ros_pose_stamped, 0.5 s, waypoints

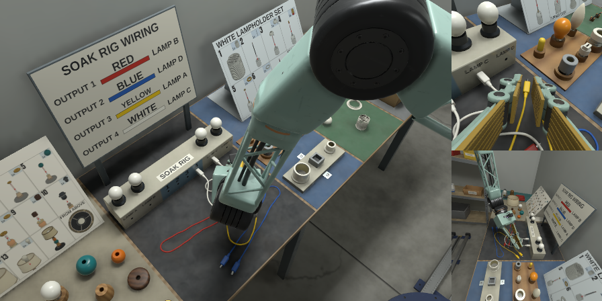R 820 194 67, 52 -61 -60, -76 -65 0, 19. Base. Camera 375 679 944, 46 -44 -78, -69 -72 0
pose: {position: {x: 0.8197, y: 0.1936, z: 0.0668}, orientation: {x: 0.813, y: -0.375, z: 0.404, w: 0.186}}
gripper: {position: 0.0188}
base: {forward: 0.0000, left: 0.0000, turn_left: 0.000}

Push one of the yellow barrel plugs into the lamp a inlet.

pose: {position: {x: 0.8343, y: 0.1710, z: 0.0293}, orientation: {x: 0.808, y: -0.387, z: 0.402, w: 0.191}}
base: {forward: 0.0001, left: 0.0000, turn_left: 0.000}
